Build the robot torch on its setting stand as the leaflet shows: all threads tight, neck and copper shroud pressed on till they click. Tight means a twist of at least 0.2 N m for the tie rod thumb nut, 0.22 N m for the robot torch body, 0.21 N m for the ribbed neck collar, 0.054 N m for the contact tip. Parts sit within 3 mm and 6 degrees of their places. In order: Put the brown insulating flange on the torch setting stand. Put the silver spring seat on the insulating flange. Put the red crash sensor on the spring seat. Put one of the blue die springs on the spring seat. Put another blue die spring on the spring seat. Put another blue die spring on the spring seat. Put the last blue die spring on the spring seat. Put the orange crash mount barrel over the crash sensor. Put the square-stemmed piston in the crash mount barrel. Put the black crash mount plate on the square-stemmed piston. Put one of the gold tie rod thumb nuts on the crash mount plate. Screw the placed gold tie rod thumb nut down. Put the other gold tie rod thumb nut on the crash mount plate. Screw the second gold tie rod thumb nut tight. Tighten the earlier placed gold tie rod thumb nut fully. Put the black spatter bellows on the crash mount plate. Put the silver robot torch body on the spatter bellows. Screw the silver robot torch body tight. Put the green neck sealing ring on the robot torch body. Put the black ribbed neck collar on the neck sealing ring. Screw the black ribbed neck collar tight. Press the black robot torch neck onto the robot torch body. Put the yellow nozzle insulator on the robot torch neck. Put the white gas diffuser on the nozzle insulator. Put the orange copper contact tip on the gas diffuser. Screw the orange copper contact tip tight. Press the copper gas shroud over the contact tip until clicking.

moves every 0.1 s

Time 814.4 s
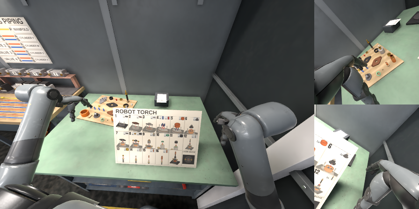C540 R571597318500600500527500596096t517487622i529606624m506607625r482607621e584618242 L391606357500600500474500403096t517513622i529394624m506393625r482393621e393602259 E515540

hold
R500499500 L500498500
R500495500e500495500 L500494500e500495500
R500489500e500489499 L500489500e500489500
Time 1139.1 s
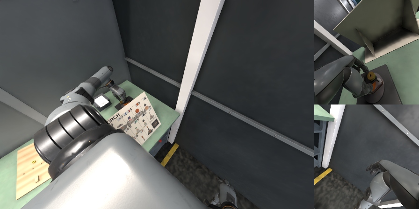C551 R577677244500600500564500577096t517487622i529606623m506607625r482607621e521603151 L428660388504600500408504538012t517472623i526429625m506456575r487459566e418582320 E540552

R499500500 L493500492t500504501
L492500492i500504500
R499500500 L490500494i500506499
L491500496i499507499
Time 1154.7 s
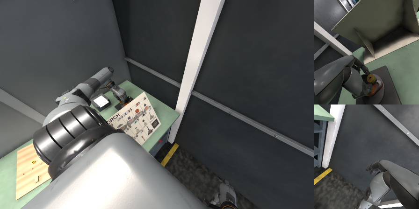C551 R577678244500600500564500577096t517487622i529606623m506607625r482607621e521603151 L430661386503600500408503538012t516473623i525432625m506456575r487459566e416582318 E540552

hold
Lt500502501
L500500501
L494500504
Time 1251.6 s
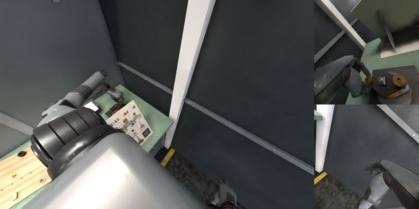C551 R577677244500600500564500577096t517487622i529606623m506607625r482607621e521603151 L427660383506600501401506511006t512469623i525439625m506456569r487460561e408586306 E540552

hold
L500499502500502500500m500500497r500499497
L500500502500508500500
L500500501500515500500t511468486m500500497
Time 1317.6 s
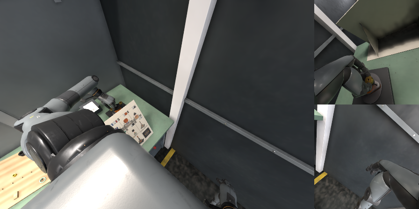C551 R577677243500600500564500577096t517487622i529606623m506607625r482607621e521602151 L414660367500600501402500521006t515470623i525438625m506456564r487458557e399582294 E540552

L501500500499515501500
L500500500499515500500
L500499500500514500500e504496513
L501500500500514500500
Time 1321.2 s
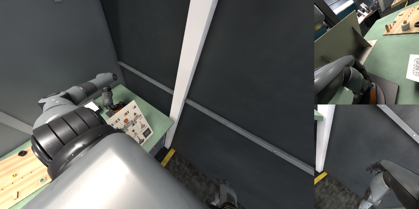C551 R577677243501600500564500577096t517487622i529606623m506607625r482607621e522602150 L412660366498600500475500597000t515464623i523457620m506456570r487460561e408579310 E540552

L502498499500500500500t506467483m500500497r500500497 B500500500
Lt505467483i499518487m500500497
Lt505468483i499517487m500500497r500499498
Lt506470484m500500497
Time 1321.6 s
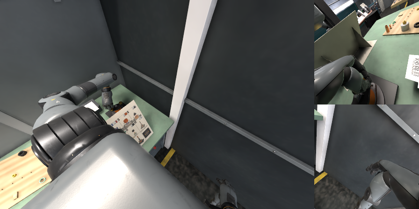C551 R577677243500600500564500577096t517487622i529606623m506607625r482607621e521602150 L411660366497600500475500597000t514462622i523457620m506456566r487460558e408579310 E540552

Lt505471484i499516487m500499498r500499499
Li499516488r500499499
L504500498t504475487i499513490
Lt502490495i500499499m500501503r500500503
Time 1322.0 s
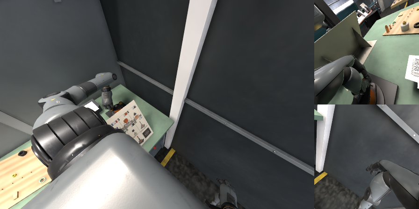C551 R577677243500600500564500577096t517487622i529606623m506607625r482607621e521602150 L411659367497600500476499597000t512458620i523458618m506455564r487458557e407579311 E540552

Lt501513502i502478506m500500506r500500506
Lt499524503i503468507m500502508r500500507
R500500501 Lt500524503m500501508r500500506
Lt502519503i501488502m500500505r500501504
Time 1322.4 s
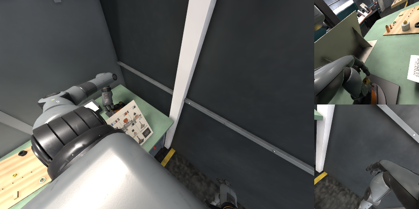C551 R577677244500600500564500577096t517487622i529606623m506607625r482607621e521602151 L411659366498600500476500597017t512477622i526429625m506457572r487459564e407579311 E540552

Lt503504501
Lt502498500i500501500
Lt501496500i500502500
Lt501497500i500502500
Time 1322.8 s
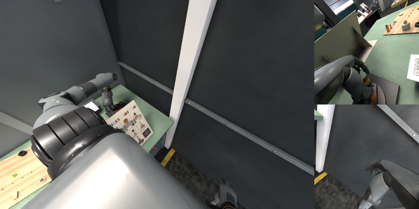C551 R577677244500600500564500577096t517487622i529606623m506607625r482607621e521602151 L411660366498600500475500597022t515480623i526427625m506456575r487460566e407579311 E540552

Li500502500
Lt501498500
hold
L502500500500496499500i500501500
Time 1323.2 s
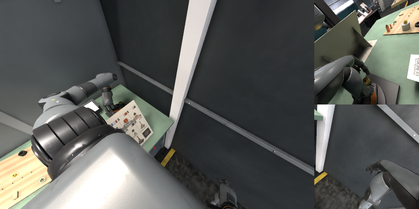C551 R577677243500600500564500577096t517487622i529606623m506607625r482607621e521602151 L411660366498600500475500597019t516478623i526429625m506456575r487460566e407579311 E540552

L509501500500486498500
L511502500501477498500t501499501i500501500
L506502500501470499500
L501500500500466500500t501499500
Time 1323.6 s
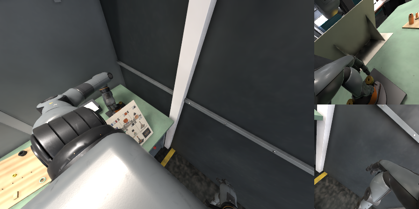C551 R577677243500600500564500577096t517487622i529606623m506607625r482607621e521602151 L415660367500600500441500580017t517477624i526430625m506456575r487460566e406581308 E540552

L500499500500465500500
L500500500500466499500
L499500501501466499500
L499500501501465500500
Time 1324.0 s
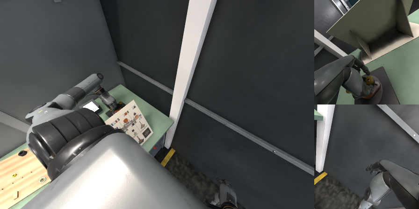C551 R577677243500600500564500577096t517487622i529606623m506607625r482607621e521602151 L414660367500600500408500540017t517477624i526430625m506456575r487460566e402582300 E540552

L499500500500465500500e487500472
L498500500500466500500
L499500500501468500500
L499500500501473500500
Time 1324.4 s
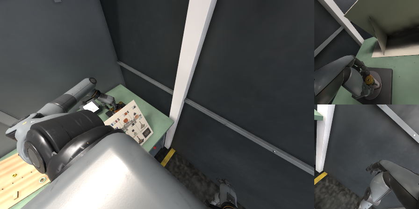C551 R577677244500600500564500577096t517487622i529606623m506607625r482607621e521602151 L414660367499600500400499490017t517477624i526430625m506456575r487460566e397582288 E540552

L499500499501480499500e494498481
L500500500501486499500
hold
L500500500500499500500
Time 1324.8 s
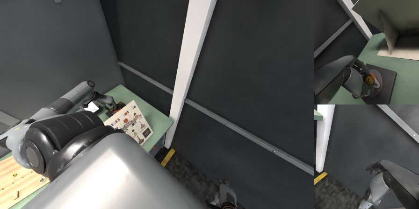C551 R577677244500600500564500577096t517487622i529606623m506607625r482607621e521603151 L414660367500600500404500473017t517477624i526430625m506456575r487460566e395582282 E540552

hold
hold
Lt500496500i500506500
hold
Lt499496500i499506500
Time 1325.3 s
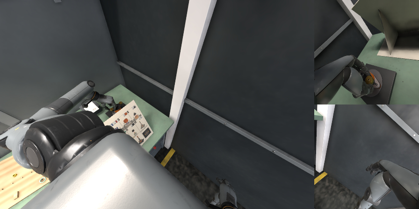C551 R577677244500600500564500577096t517487622i529606623m506607625r482607621e521603151 L414660367500600500404500474011t517473624i525435625m506456575r487460566e395582282 E540552

Lt500496500i500504500
Lt500499500i500501499
Lt501491498i499512496m500500499r500500499
Lt502478493i498524490m500500497r500500497
Lt504467486i497534483
L500500500m500500497r500500497
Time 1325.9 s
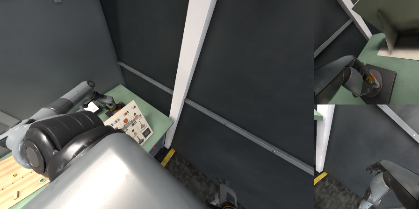C551 R577677243500600500564500577096t517487622i529606623m506607625r482607621e521603151 L414660367500600500404500474007t516471623i525438625m506456572r487459564e395582282 E540552

Lt504468486i497533483m500500497r500500497
Lm500500497r500500497
Lm500500497r500500497
hold
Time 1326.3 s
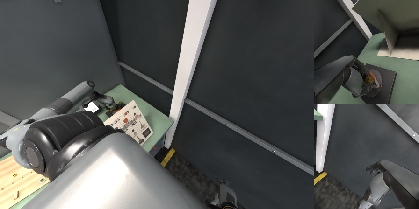C551 R577677244500600500564500577096t517487622i529606623m506607625r482607621e521603151 L414660367500600500404500473007t516470623i525438625m506456568r487459560e395582282 E540552

L500500500500503500500m500500497r500499497
L500500500500508500500
L501500500500512501500t505468487m500500497
L501500501500514501500m500499498r500499499
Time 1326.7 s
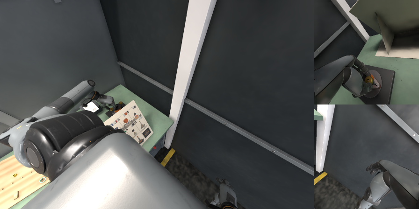C551 R577677244500600500564500577096t517487622i529606623m506607625r482607621e521603151 L414660367500600500402500483007t516470623i525438625m506456565r487459558e395582284 E540552

R500500500 L501500502500515500500
L501500504500515500500
L501500504500515500500
L501500504500514500500
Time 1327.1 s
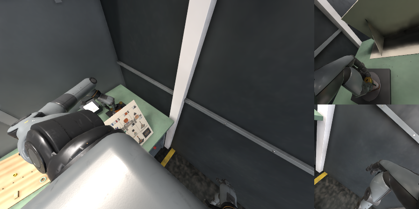C551 R577677244500600500564499577096t517487622i529606623m506607625r482607621e521603151 L414660366500600500400500504006t517470623i525439624m506455564r486458557e397582290 E540552

L501499504500514500500
L502500504500515500500
L502500504500515500500
L502500504501515500500
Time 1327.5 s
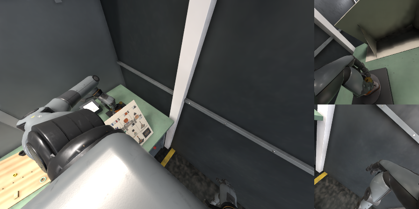C551 R577677244500600500564499577096t517487622i529606623m506607625r482607621e521603151 L414660367500600499403500525007t520470623i525439625m506455564r486458557e400582295 E540552

L502500504501515500500
L502500504500515500500
L504499507501514500500
L508498510501515499500t500474488i498521488m500500499r500499499
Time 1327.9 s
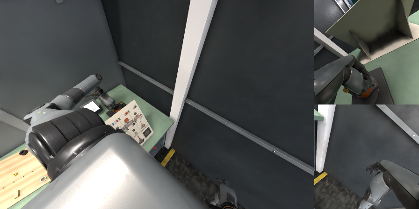C551 R577677244501600501564499577096t517487622i529606623m506607625r482607621e522603152 L414661366499600499411500545000t520462621i523456618m506455564r486458557e402582300 E540552

L510498508501515499500i499516491
R503501500 L510498508501514499500t497505502i501485507m500501505r500501504
L510499508501514499500i501490506m500501512r500503511
L511499508501515499500i501491506
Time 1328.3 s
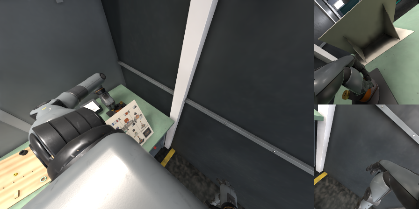C551 R578677244501600501564499577096t517487622i529606623m506607625r482607621e522602151 L413660366499600499422500563000t518467624i523455620m506457569r487459561e405582304 E540552

L512500507501515499500i501493505
R502502502 L512501507501514499500i500495504
L512501507501514498500t501484495i500502498m500500499r500500499
L512501507501514498500t503471489i499513491m500500497r500500497
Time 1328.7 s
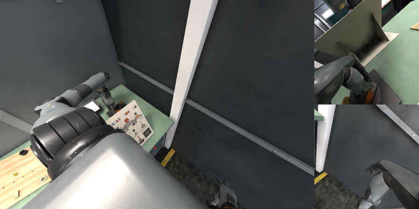C551 R577677244501600501564499577096t517487622i529606623m506607625r482607621e522602152 L413660366498600499437500578000t517468624i523456622m506456575r487460567e406581308 E540552

L512501507501515498500t504463483i498521484
L513501505501515498500i498522485m500500497r500500497
R503501501 L513500504501514498500m500500497r500500497
L514500501501514498500m500500497r500500497
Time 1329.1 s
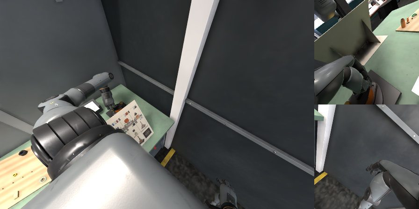C551 R578677243501600500564499577096t517487622i529606623m506607625r482607621e522602150 L413660366498600500455499589000t518462623i523459619m506456571r487460563e408581309 E540552

L514500500500515498500m500500497r500500497
L514500499500515498500m500500497r500500497
L514500499500512498500m500500497
L514499498500507498500t502470485m500500497r500499498
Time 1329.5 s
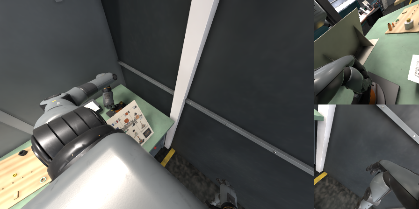C551 R578677243501600500564499577096t517487622i529606623m506607625r482607621e522602150 L413660366498600500473500596000t520461622i523459620m506456567r487460559e409580310 E540552

Lm500500497r500499498
Lm500499498
Lm500499498r500499499
L504498499500500501500 B500500500
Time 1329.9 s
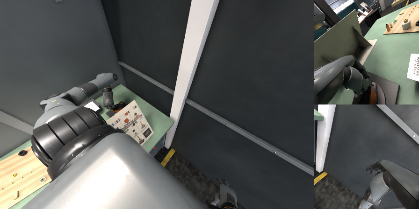C551 R578677243501600500564499577096t517487622i529606623m506607625r482607621e523602150 L413660366498600500475499597000t519460622i523458620m506455564r487458557e409580310 E540552

Lr500499499
Lt505470485i499519487
hold
L502499499500500500500
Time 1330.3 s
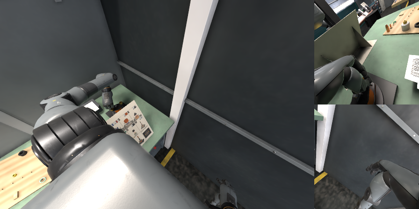C551 R578677243501600500564500577096t517487622i529606623m506607625r482607621e522602150 L411660367497600500474499597000t514459622i523459620m506455563r486458556e409580310 E540552

Lt507470485
hold
Lt508473486
Lt507473486
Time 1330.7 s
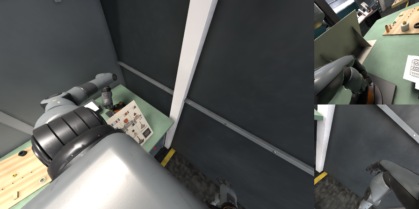C551 R577677243500600500564500577096t517487622i529606623m506607625r482607621e522602150 L410660367496600500474499597000t512457621i523460619m506455563r486458556e409580310 E540552

Lt506476487i499514489m500500501
Lt504491495i500499498m500501504r500501504
Lt501512501i502477506m500500506r500501505
Lt499522503i503470507m500502508r500503507
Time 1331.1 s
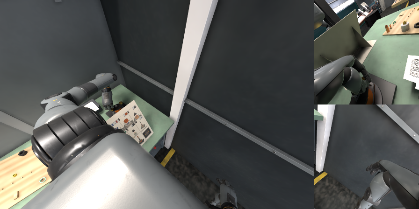C551 R577677243500600500564500577096t517487622i529606623m506607625r482607621e521602150 L411660367496600500474499597000t513462621i524450621m506456568r487459560e408580311 E540552

Lt499521503i503470507m500501508r500502507
L501499499t502514501i501485502m500500505r500500505
Lt503505500
Lt503501500
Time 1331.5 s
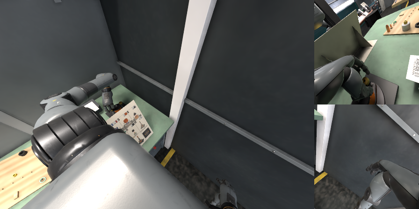C551 R577677243500600500564500577096t517487622i529606623m506607625r482607621e521602151 L411660367497600500475499597021t514480623i526428625m506456574r487460566e408580311 E540552

Li500501500
Lt501499501
hold
Lt501499500
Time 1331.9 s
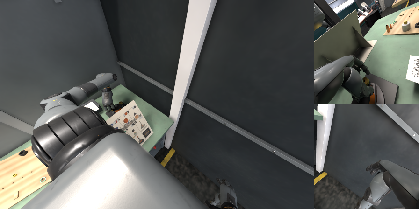C551 R577677243500600500564500577096t517487622i529606623m506607625r482607621e521602151 L411660367496600500475499597020t515479624i526429625m506456574r487459567e408580311 E540552

Lt501499500
Lt502499500i500501500
hold
L506501499500497498500t501499500
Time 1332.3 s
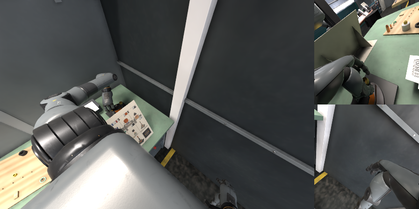C551 R577677243500600500564500577096t517487622i529606623m506607625r482607621e521602151 L411660367497600500474499597018t517478624i526430625m506456574r487459567e408580311 E540552

L520503498500488496500t500499500e498498499
L526505498500478498500e497498497
L517503500500473500500
L506501500501473499500
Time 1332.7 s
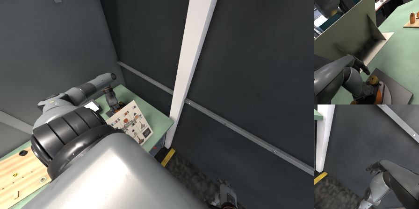C551 R577678243500600500564500577096t517487622i529606623m506607625r482607621e521602151 L419661367499600500444500583018t517478624i526430625m506456574r487459567e407580309 E540552

L500501500500479499500
L498501499500486499500
L498501499500493500500
hold
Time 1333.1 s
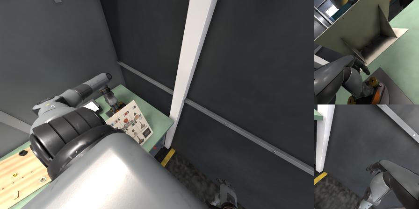C551 R577677243500600500564500577096t517487622i529606623m506607625r482607621e521602151 L419661367499600500430499572018t515477624i526430625m506456574r487459567e405580306 E540552

hold
L491500500t502500500
L484500501
L487500501t503499500
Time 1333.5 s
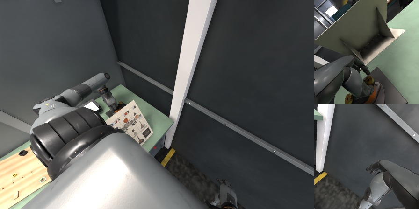C551 R577677243500600500564500577096t517487622i529606623m506607625r482607621e521602151 L415661367500600500430500572018t517477624i526430625m506456574r487459567e405580306 E540552

Lt501500500
Lt499500500
Lt499500500
L501500501
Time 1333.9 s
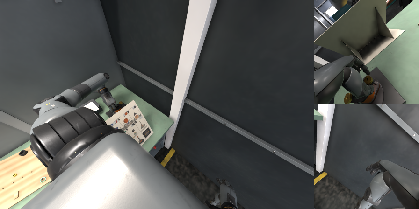C551 R577677243500600500564500577096t517487622i529606623m506607625r482607621e521602151 L414661367499600500430500572018t517477624i526430625m506456574r487459567e405580307 E540552

hold
L500500500
Lt500497500i500504500
Lt500495500i500506500
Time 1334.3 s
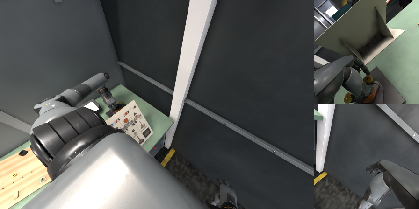C551 R577677243500600500564500577096t517487622i529606623m506607625r482607621e521602151 L415661367500600500430500572015t517476624i525432625m506456574r487459567e405580307 E540552

Li500506500
Lt500496500i500507500
Lt500496500i500502499
Lt500494498i499508497
Lt502482494i499521492m500500498r500500498
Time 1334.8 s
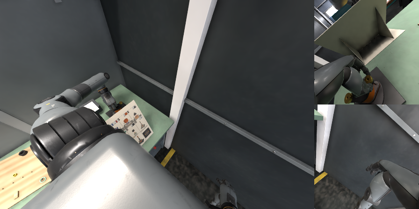C551 R577677243500600500564500577096t517487622i529606623m506607625r482607621e521602151 L415661367499600500430500572009t517471623i525436625m506456574r487459566e405580307 E540552

L500500500t503471488i497531485m500500497r500500497
Lt503476491i498527488m500500497r500500497
Lt504480494i498523491m500500497r500500497
Lt505488497i499515495m500500497r500500497
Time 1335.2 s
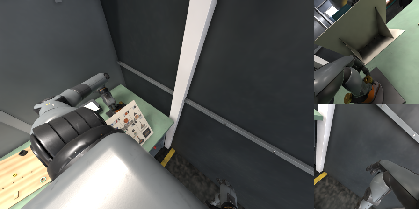C551 R577677243500600500564500577096t517487622i529606623m506607625r482607621e521602151 L415661367500600500430500572007t515470623i525437625m506456570r487459562e405580307 E540552

Lt505486496i498517494m500500497r500500497
Lt504486496i499516494m500500497r500500497
L501500501500501500500m500500497
L501500501500504500500t504485495i499518493m500500497r500499497
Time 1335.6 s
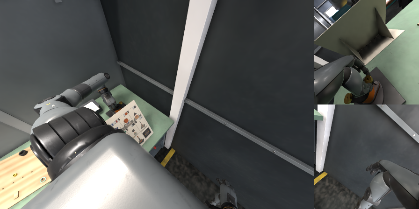C551 R577677243500600500564500577096t517487622i529606623m506607625r482607621e521602151 L415661367500600500431500573008t516471623i525437625m506456566r487459559e405580307 E540552

L500500500500507500500t504481494i498521492m500500497
L500500500500509500500t504478492i498524490m500499498
L501499500500510500500t504479493i498522491m500499498r500499499
L500499500500510500500t503487496i499515494r500499499
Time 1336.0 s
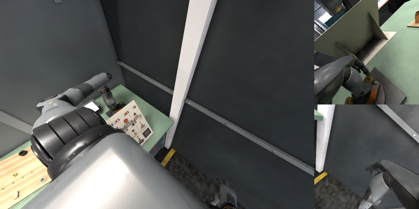C551 R577677243500600500564500577096t517487622i529606623m506607625r482607621e521602151 L415661367500600500442500581008t517470623i525438625m506455564r487458557e406580308 E540552

L499500500500509500500r500499499
L499499500500509500500t502485496i498517494
L500499500500510500500t502482494i498521492
L500500500500510500500t502478492i498524490
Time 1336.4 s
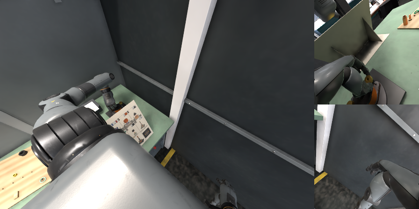C551 R577677243500600500564500577096t517487622i529606623m506607625r482607621e521602151 L415661367500600500454500589008t518470623i525437625m506455563r486457556e407580310 E540552

L500500500500510500500t503475491i498527488
L500499500500510500500t503472489i498530486
L500500500500509501500t503469487i497532483
L500500500
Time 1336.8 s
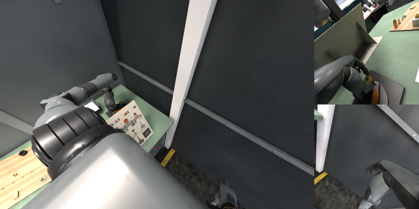C551 R577677243500600500564500577096t517487622i529606623m506607625r482607621e521602151 L415661367500600500466500594007t518470623i525438625m506455563r486457556e408580311 E540552

L500499500500502500500
hold
hold
L500500500500503500500
L500500500500505500500
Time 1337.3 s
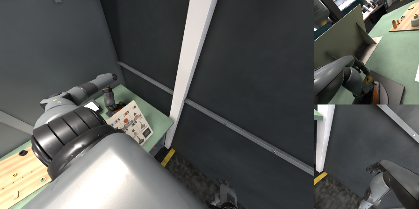C551 R577677243500600500564500577096t517487622i529606623m506607625r482607621e521602151 L415661366500600500468500595007t518470623i525438625m506455563r486457556e408580311 E540552

L500500500500506500500
L500500500500507500500
L500500500500506500500
L500500500501504500500
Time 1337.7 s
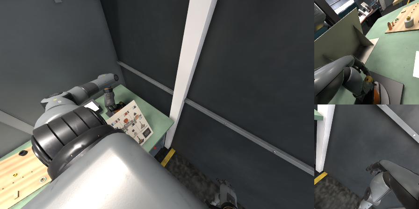C551 R577677243500600500564500577096t517487622i529606623m506607625r482607621e521602151 L414661366500600500475500597007t518470623i525438625m506455563r486457556e408580311 E540552

hold
L505499501500501500500i498527486
hold
L507499501
